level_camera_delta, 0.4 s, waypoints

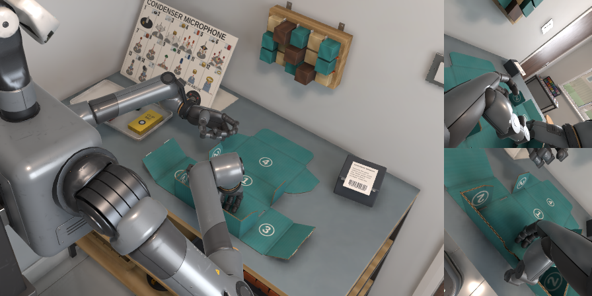R 62 1029 880, -17 95 -25, 38 30 88, 61, tips 17 8 124, 27 85 125, 6 85 124, -16 86 121. L 62 912 1056, 31 11 -94, -92 -19 -33, 28, tips 17 -16 108, 27 -77 109, 6 -44 75, -13 -40 67. Camera 1059, 5 67 74, 100 -7 0

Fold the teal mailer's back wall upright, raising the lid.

R501516499496500503518t499501500i502516498m500518501r500500500 L506505504500500501499t500500500i500500500m500500500r500500500
